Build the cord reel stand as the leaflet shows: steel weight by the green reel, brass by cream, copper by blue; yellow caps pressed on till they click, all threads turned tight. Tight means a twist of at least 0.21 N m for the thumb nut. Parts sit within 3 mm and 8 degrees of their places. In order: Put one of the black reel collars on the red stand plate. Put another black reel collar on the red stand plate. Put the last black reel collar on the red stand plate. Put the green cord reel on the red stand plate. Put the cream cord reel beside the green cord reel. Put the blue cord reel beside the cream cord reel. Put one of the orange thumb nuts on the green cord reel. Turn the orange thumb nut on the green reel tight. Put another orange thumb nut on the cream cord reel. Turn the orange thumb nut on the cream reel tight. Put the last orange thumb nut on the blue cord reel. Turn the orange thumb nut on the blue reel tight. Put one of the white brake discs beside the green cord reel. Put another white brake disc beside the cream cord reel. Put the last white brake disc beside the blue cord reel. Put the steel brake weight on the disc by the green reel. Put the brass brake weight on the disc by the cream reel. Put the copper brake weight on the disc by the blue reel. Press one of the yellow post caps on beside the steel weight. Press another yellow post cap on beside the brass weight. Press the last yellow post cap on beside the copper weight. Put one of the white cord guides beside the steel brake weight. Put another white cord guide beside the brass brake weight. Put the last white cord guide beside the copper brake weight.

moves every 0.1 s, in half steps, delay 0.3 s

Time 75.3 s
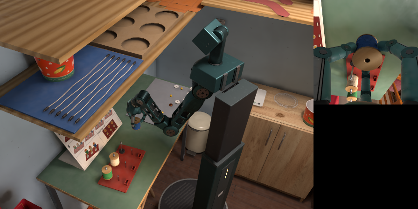C542 R465801547500600501576500434047t500471652i529517652m472516652e520797533

R447486420499486502500
R455494433499488502500
R465502445497490500500
R479508468
R489512485499498502500
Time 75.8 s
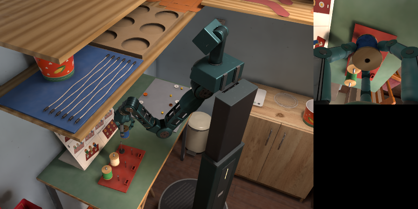C542 R451797527500600501585500447047t500471652i529517652m472516652e508790523

R498510496
hold
hold
hold
R498502499
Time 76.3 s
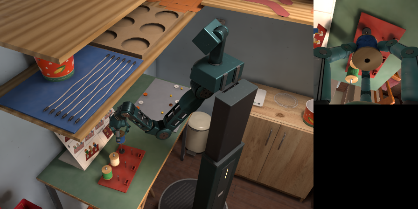C542 R446799519500600500587500451047t500471652i529517652m472516652e507788519

R498504499
R501510498
R500512500
R500512500
R500510500
hold
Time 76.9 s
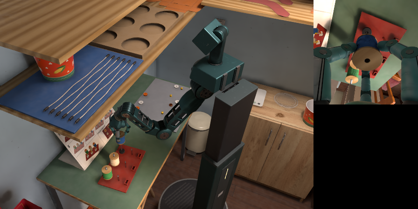C542 R446800519500600500587500451047t500471652i529517652m472516652e507789520

hold
hold
R502516501
R502536501
R500552500
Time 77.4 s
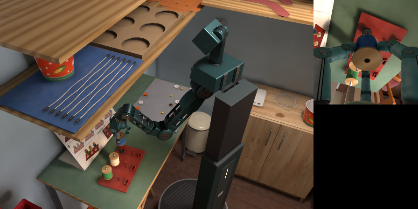C542 R446802518500600500587500451047t500471652i529517652m472516652e509790520

R500558500
R500556500
R500548500
R500536500
R500524500
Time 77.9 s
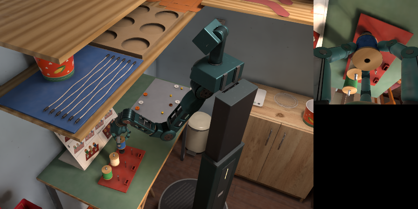C542 R446812519500600500587500451047t500471652i529517652m472516652e514793521

hold
hold
R500500500
hold
Rt500512496i484491495m516490494
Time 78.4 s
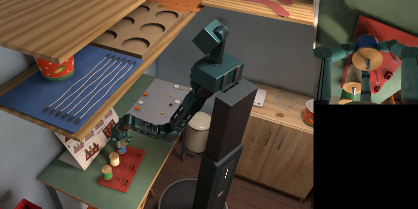C542 R446821519500600500587500451047t500471652i529517652m472516652e518795522

Rt500504499i495497499m506497499
Rt500499500i501500500m499500500
Rt500499500
R500500500t500499500i501501500m499501500
Rt500498500i502501500m498501500
Rt500493500i505503500m495503500
Rt500492500i505503500m495503500
R500498500t500498500i499500500m501500500
R500484500i497498500
R502462501i496498500
R515444511500502500500
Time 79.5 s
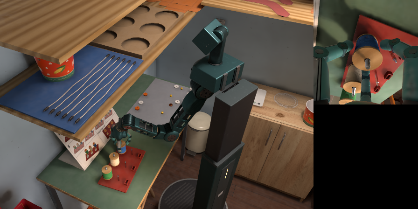C542 R446821519500600500587500451061t500463653i535520652m466520653e518795522

R532436523500508500500
R556452543501514498500
R577480558501520498500
R586502565500522497500
R588512566500524497500
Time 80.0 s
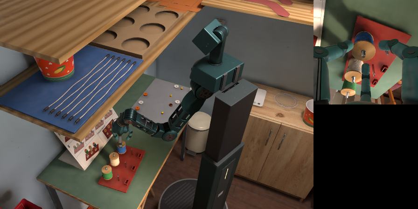C542 R449810521499600500586501449055t500465653i531518652m469518653e515794522

R586518565501528498500
R588522563501530498500
R586524562501532498500
R585524564501534498500
R582522561501536498500
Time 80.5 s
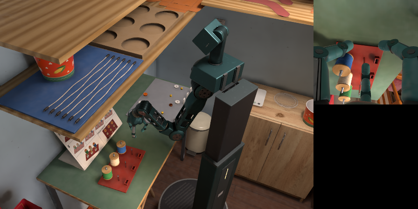C542 R468809535499600500575500434055t500465653i531518652m469518653e529800528

R575522557501536498500
R570522553501536498500
R567520548501536498500
R563518546501536498500
R560518546500536500500
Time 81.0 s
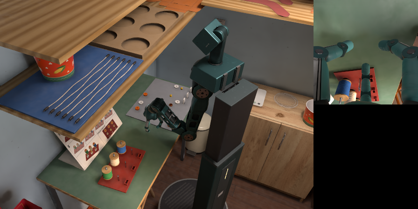C542 R493815553499600500548500413055t500465653i531518652m469518653e548804531

R557520544501534498500
R555520540501534498500
R550520536503534500500
R545522533503532500500
R534520525501522498500
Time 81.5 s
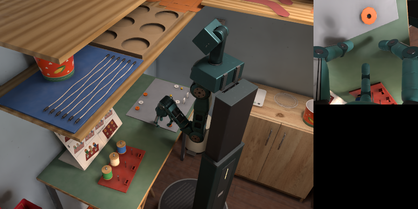C542 R508820565499600499520499402055t500465653i531518652m469518653e560805528

R520514517501514498500
R507508507
R502504501
R501500498500500500500
hold
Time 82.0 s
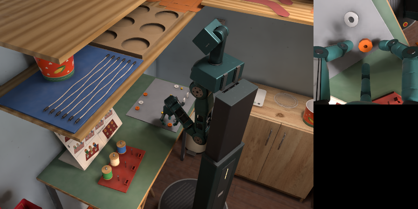C542 R520826573500600500493500400055t500465653i531518652m469518653e564804524

R500500500t500502500i499499500m502499500
R500512500t500506500i496498500m505497500
R500524500
R501528498t500506500i496498500m505497500
R500524500t500506500i496498500m505497500
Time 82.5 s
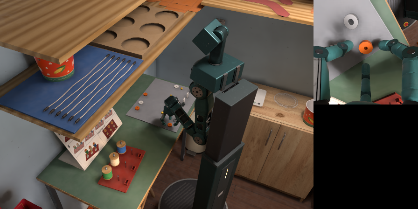C542 R521826573500600500492500400054t500465653i531518652m469518653e565804524

R500516500t500506500i496498500m505497500
Rt500506500i496498500m505497500
R500500500t500506500i496498500m505497500
Rt500506500i496498500m505497500
Rt500506500i496498500m505497500
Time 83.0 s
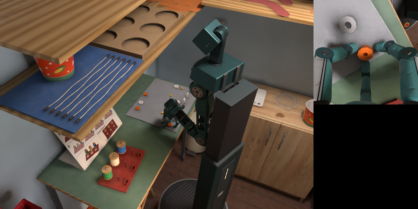C542 R521832573500600500492500400038t500475653i525515652m477513653e568804522

Rt500500499i496498500m501500499
Rt500503498i498499499m504498498
Rt500510496i491495496m512493494
Rt500515494i486492493m518490491
hold
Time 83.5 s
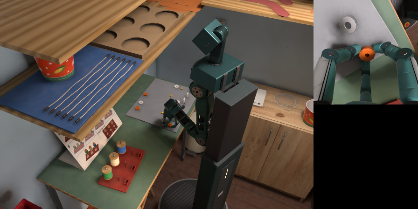C542 R521832573500600500492500400028t500480654i521512653m480511654e568804521

hold
R500496500
R500486500e500488500
R500470500e500470500
R500456500e499458502
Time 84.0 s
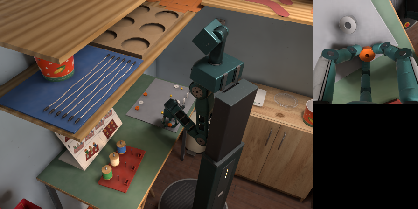C542 R521832573500600500492500400025t500482653i519511652m481511653e568804521

R500448500e495458504
R500452500e496460502
R500458500e499460502
R500460500e500460500
R500466500e504458498
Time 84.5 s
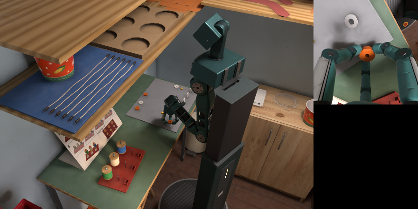C542 R521823573500600500492500400025t500482653i519511652m481511653e567796522

R500482500e506468495
hold
hold
hold
hold
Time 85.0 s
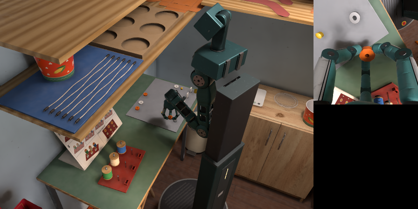C542 R521814573500600500492500400025t500482653i519511652m481511653e568786522

R488490486500492500500
R472482470500484500500
R455480450500476500500
R441482435500468500500
R433484425500462500500i485493493m517489491
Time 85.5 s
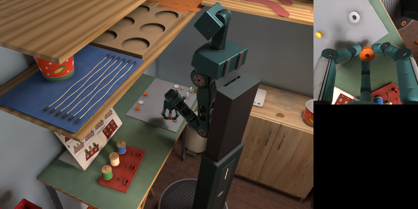C542 R520813572500600500494500400025t500482653i519511652m481511653e568786522

R432486424497462500500t500515493i483491491m519488489
R432490424497462500500t500516492i481490490m521487488
R432490424497462500500t500517492i481490490m522486488
R430490423497462500500i481490490m522486487
R430490423497462500500i481490490
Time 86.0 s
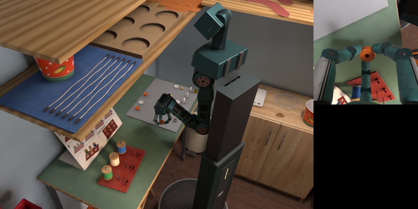C542 R504809555500600501524501403025t500482653i519511652m481511653e564787528

R430490423500460500500i481490490m522487488
R432490424500460500500i481490490m522487488
R432492424497462500500i481490490m522487488
R431492425497462500500i481491490m522487488
R431490425499462502500i481491490m522486488
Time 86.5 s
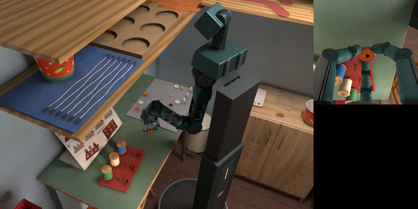C542 R488806537500600501553500415024t500482652i519511652m481511653e549787528

R432490424499462502500i481491490
R432490424497462500500i481491490m522486487
R431490425497462500500i481491490m522486487
R431490425499462502500i481491490m522486487
R432490424499462502500i480491490m522486487
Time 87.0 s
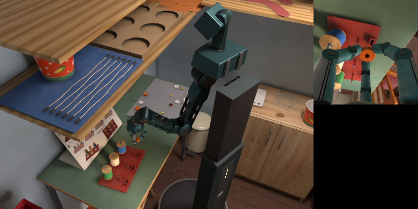C542 R468804514500600501581500442024t500482652i519511652m481511653e533783522

R432490424499462502500i480491490m522486487
R431492425499462502500i480491490m522486487
R432494426499462502500i480491490m522486487
R434494428499462502500t499516492i480491490m522486487
R440498437499468502500t499516492i480491490m522486487
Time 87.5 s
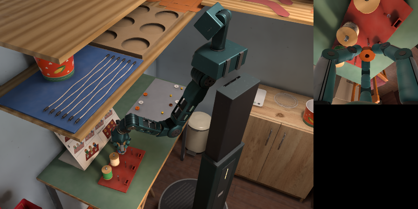C542 R449801494501600501597500474024t500482652i519511652m481511653e518776513

R451502448498474503500t499516492i480491490m522486487
R469506465496482502500t499516492i480491490m522486487
R481506482497490500500t499516492i480491490m522486487
R492506494499496502500t499514494i483493492m519488490
Rt499511495i486495494m516489492
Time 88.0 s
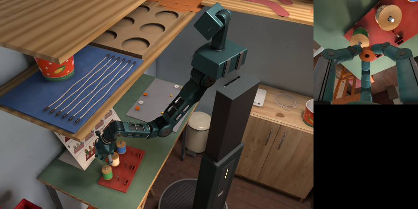C542 R433801476500600501600500505024t500482652i519511652m481511653e506766504

Rt499511495i486495494m517489491
Rt499512495i486495494m517489491
Rt499512495i486495494m517489491
R502512501t499512495i486495494m517489491
R502526501t499512495i486495494m517489491
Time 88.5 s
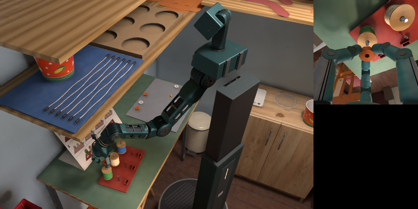C542 R431802473500600500600500510025t500482653i519511652m481511653e504764503

R502534501t499512495i486495494m517489491
R502532501t499512495i486495494m517489491
R500526500t499512495i486495494m517489491
R500516500t499512495i486495494m517488491
R500508500t499512494i486495494m517488490
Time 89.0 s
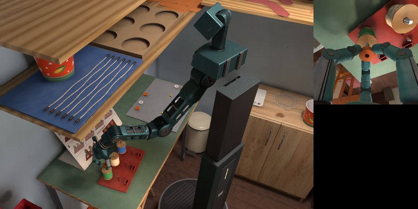C542 R431807473500600500600500510025t500482653i519511652m481511653e505765504

Rt499512494i486495494m517488490
Rt499512494i486495494m517488490
Rt499512495i486495494m517488491
Rt499512495i486495494m517488491
R500506500t499512495i486496494m517488490
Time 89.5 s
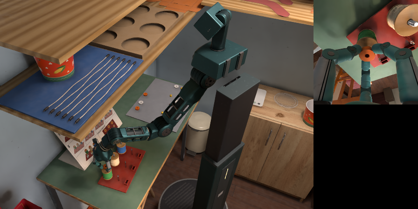C542 R431810473500600500600500510025t500482653i519511652m481511653e506766504

R500512500i486496494m517488490
R502512501i487496494m517488490
R500506500500504500500i486496494m517488490
R500504500500528500500t499513494i485495493m518488490
R500504500501554498500t499514493i483494492m520487489
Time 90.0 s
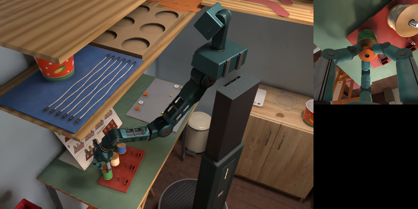C542 R431812473500600500600500510025t500482653i519511652m481511653e506766505

R500504500501568498500t499516493i481493491m521486488
R500504500500572500500t499517492i480492490m522485487
R501504498500572500500t499516492i480492490m521486487
R501504498500568500500t499516492i480492490m521486487
R500504497503542500500t499516492i480492490m521486487
